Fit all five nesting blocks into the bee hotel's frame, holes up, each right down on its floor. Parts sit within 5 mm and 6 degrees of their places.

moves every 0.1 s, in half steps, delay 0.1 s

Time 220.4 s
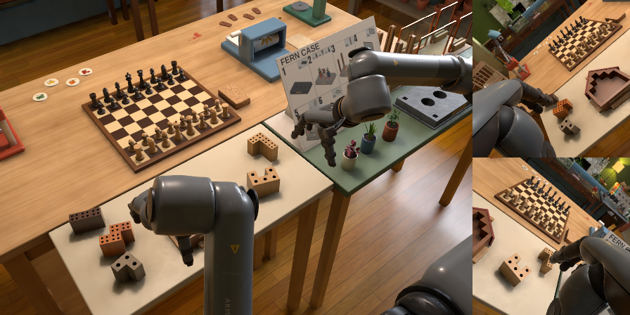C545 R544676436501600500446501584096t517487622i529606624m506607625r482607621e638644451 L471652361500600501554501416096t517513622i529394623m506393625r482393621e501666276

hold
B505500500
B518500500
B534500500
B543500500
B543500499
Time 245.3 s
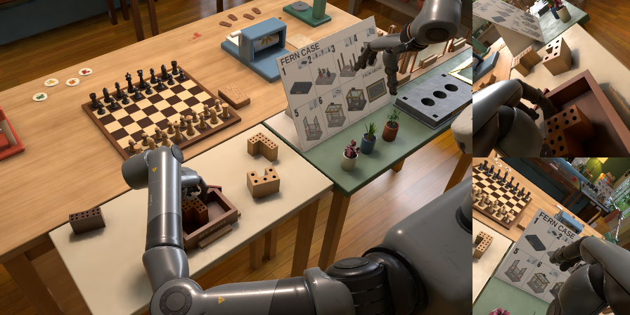C545 R585656475500600500454500589096t517487622i529606623m506607625r482607621e679640455 L466722435501600501432501426048t516498624i527411625m506456569r487459561e475674335

L502464501500502500500m500500505r500501505
L514454507500504500500m500501504
L531454518500508500500m500501503r500500502
L560474532500514500500t500499500e499492530
L587498545500518500500
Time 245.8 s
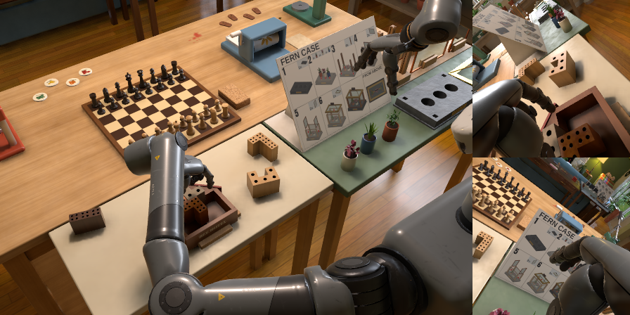C545 R585656475500600500454500589096t517487622i529606623m506607625r482607621e679640455 L473713438501600501428501431052t517501624i528407625m506456575r487460566e475671339

L602510552500522500500
L605512553500524500500
L607510554500524500500
L605510553500522500500
L597510547502520501500e517510566
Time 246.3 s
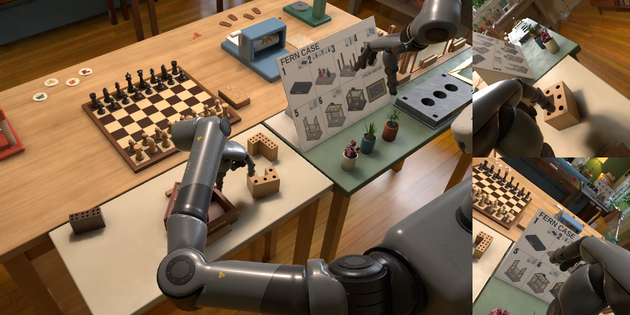C545 R585656475501600500454500589096t517487622i529606623m506607625r482607621e679640455 L501716453501600500415500447052t517500624i528407625m506456575r487460567e477677356

L583508540502518501500
L561506530500512500500
L540504519500508500500
L518502509
hold
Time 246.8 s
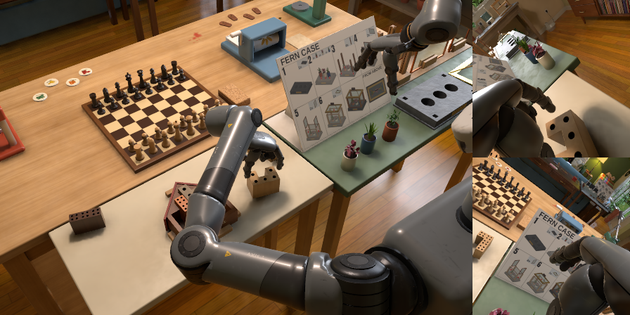C545 R585656475500600500454500589096t517487622i529606623m506607625r482607621e679640455 L516718461500600500410500457052t517500624i528407625m506456575r487460567e481678366

hold
hold
hold
L500504500501502498500t500507500i501493500
L498510499t500508500i501492500
L498518499
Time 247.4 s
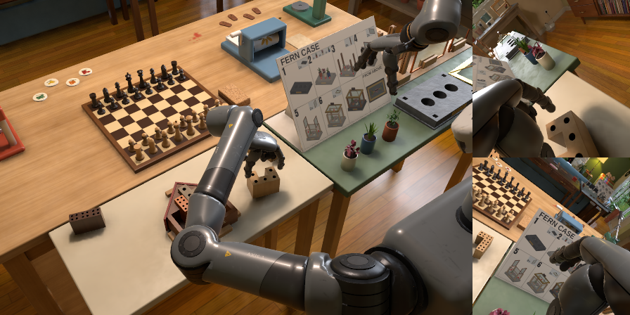C545 R585656475500600500454500589096t517487622i529606623m506607625r482607621e679640455 L516718460500600500410501457054t517502624i528405626m506456575r487460567e481678366

L498524499
L500526500t500501500
L500522500
L500514500
L500506500
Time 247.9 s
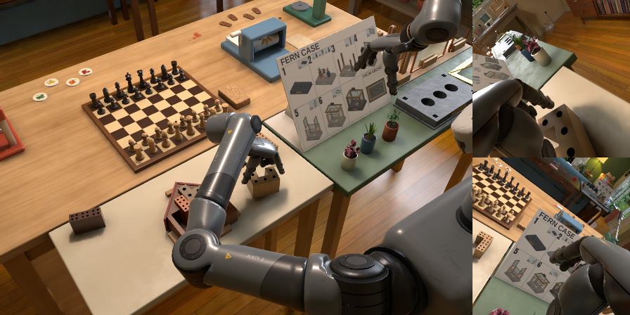C545 R585656475500600500454500589096t517487622i529606623m506607625r482607621e679640455 L515724460501600500410501457064t517509623i529399625m506456575r487460567e481681366

hold
hold
L500502500t500495501i500504500
Lt500490501i499510500
L500502500t500490500i499510499
Li499509499
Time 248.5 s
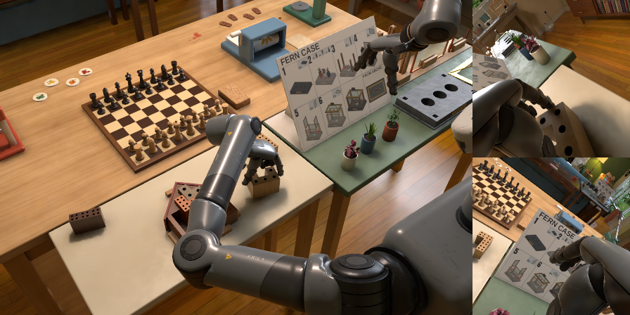C545 R585656475500600500454500589096t517487622i529606623m506607625r482607621e679640455 L515725461501600501410501457055t517503624i528407626m506456575r487460567e482681366

Lt500503499i500501500
Lt500499501i500506502m500500498r500500498
Lt500491503i499511502m500500497r500500497
L501496498t500487502i499513501m500500497
L501482498t500486502i499513500m500500497r500500497
